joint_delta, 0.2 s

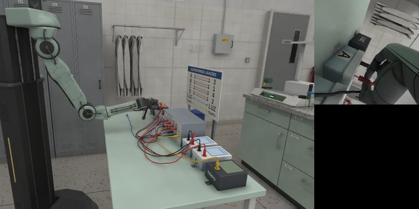R joints -33 20 80 63 -48 -142, 609 515 99, 76 59 -28, -60 80 3, 0, tips 22 43 128, 25 66 131, 8 54 76, -13 52 67. Torso joints 604. Base. Camera 874 -1022 528, -18 95 -25, 98 20 3

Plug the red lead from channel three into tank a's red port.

R499499495506504492500t502512494i502487492m500500500r500500500 B500500500
